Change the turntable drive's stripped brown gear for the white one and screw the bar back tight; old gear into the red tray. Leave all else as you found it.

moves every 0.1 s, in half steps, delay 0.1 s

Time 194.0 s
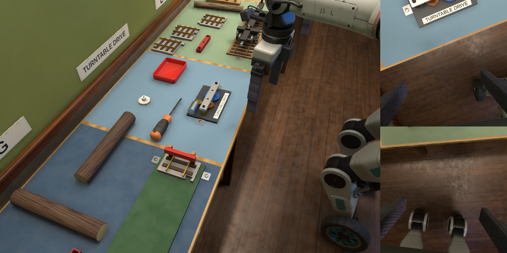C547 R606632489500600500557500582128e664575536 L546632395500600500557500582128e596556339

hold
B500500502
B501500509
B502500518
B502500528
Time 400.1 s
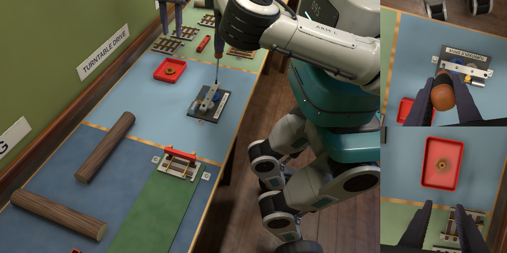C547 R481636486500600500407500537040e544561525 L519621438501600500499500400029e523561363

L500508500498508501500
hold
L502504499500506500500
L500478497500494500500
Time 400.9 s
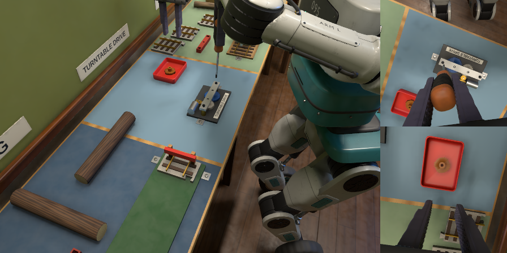C547 R481636486500600500407500537040e544561525 L518614436500600500531500405029e524555361

L491498474500392500500e505478476
L491498474499390498500e505480476
L489498476499392498500e506480478
L489500476500392500500e507480477
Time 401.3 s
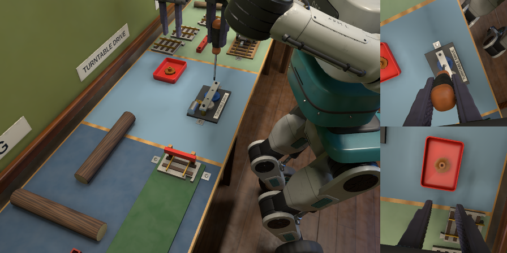C547 R481636486500600500407500537040e544561525 L516613431500600500591500458029e525551356

L491500474500392500500e507478477
L491498474500392500500e509478478
L489498476500392500500e510478480
L489500476499392498500e513476480
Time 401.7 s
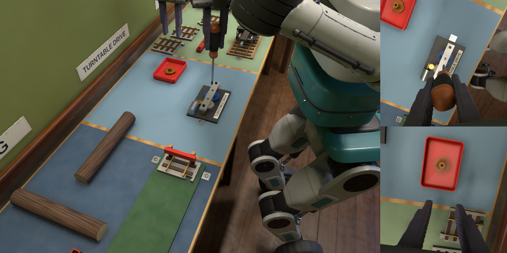C547 R481636486500600500407500537040e544561525 L514613425500600500593500537029e527546350

L491500474499392498500e514474482
L491500474500392500500e515474481
L489498476500392500500e517474482
L489498476500390500500e518472484
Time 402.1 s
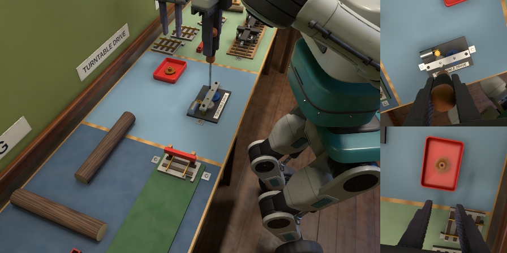C547 R481636486500600500407500537040e544561525 L511613420500600500536500593029e530540347

L491498474500392500500e519472485
L491498474500392500500e520472487
L491498474500392500500e520472490
L489500476500392500500e522472493
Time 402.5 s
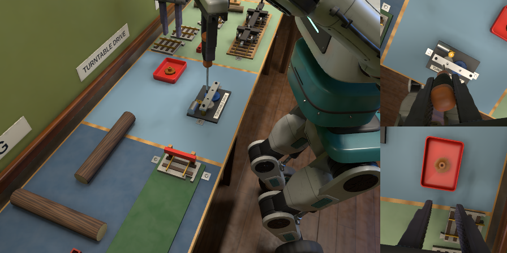C547 R481636486500600500407500537040e544561525 L509613414500600500456500590029e534534344

L490500477500394500500e524474495
L491498479500408500500e520476497
L494498482500426500500e517480499
L496500491500458500500
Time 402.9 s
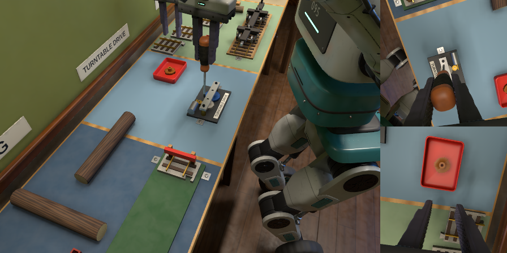C547 R481636486500600500407500537040e544561525 L507613409500600500407500537029e539529343

L498500497500486500500
hold
hold
L502516503
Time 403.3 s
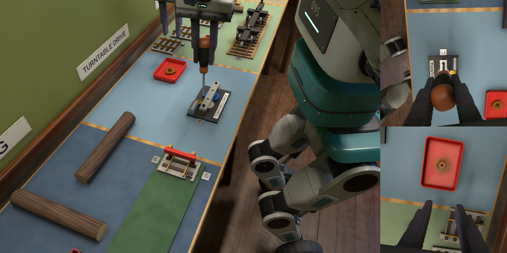C547 R481636486500600500407500537040e544561525 L506613409500600500403500525029e539529343

L504530505
L504530505
L503522500
L500520500
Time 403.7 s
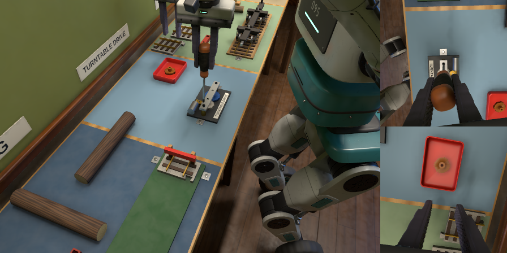C547 R481636486500600500407500537040e544561525 L507618409500600500403500526029e538530344

L500518500500508500500
L500512500500548500500
L500510500500592500500e480526487
L500510500500612500500e478530484
